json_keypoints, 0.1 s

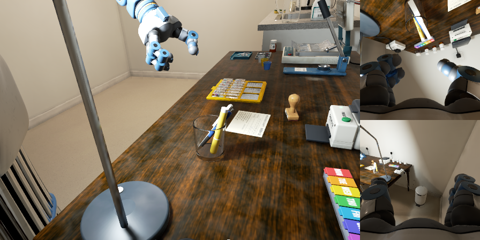R 440 -301 417, 45 89 -7, 89 -45 3, 115, tips 0 -72 116, 15 70 117, -15 70 117. L 130 582 246, 67 29 -68, -29 95 11, 60, tips 0 42 112, 15 -40 113, -15 -41 113. Camera 640 392 354, -84 29 -46, 37 93 -8
{"right": {"points": [385.3, -407.3, 425.1, 379.7, -270.2, 414.7, 499.7, -331.0, 418.7], "thumb": [0.0, -71.6, 115.8], "index": [15.3, 70.4, 117.4], "middle": [-15.3, 70.4, 117.4]}, "left": {"points": [49.2, 547.5, 327.7, 118.2, 619.8, 250.2, 141.4, 544.0, 241.2], "thumb": [0.0, 41.9, 111.9], "index": [15.2, -40.4, 113.4], "middle": [-15.5, -40.6, 113.5]}}

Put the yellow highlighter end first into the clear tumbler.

{"done": true}
